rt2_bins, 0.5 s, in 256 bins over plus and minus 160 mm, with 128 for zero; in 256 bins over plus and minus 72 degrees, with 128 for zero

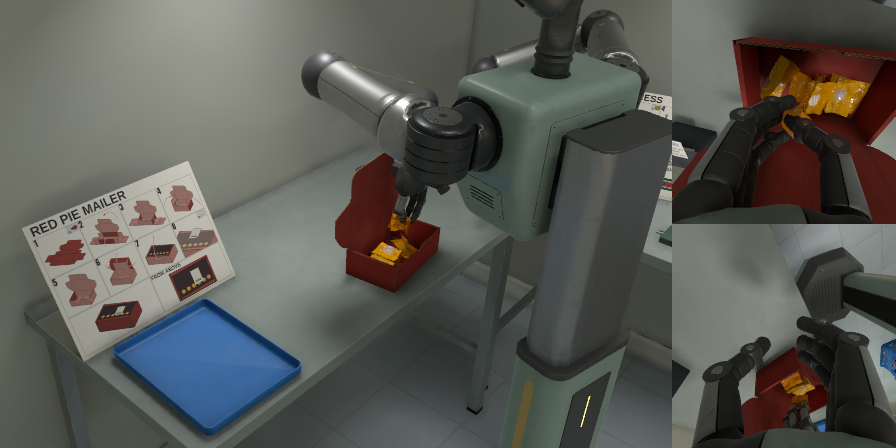R 419 -257 134, -13 10 -99, -97 21 15, 30, tips 0 -25 145, 23 23 147, 0 23 146, -23 23 147. L 446 -50 120, 14 -4 -99, -36 93 -9, 1, tips 0 10 144, 23 4 144, 0 -9 148, -23 4 145. Base. Camera -718 1028 1051, 69 -51 -52, -58 -81 2

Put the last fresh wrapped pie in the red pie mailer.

0 128 128 128 128 128 128 194 128 128 128 128 128 128 128 128 128 128 128 128 132 130 90 128 128 128 255 128 128 128 128 128 128 128 128 128 128 128 128 128 128 128
